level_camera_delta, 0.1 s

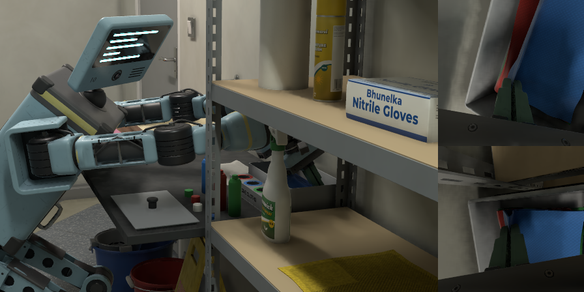R 275 518 1797, 52 85 -5, -78 45 -42, 3. L 212 521 1978, 49 87 1, -80 45 -39, 3. Base. Camera 576, 0 22 98, 100 -1 0

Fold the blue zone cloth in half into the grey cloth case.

R506506501501500497497 L506505502500500499497 B500500500
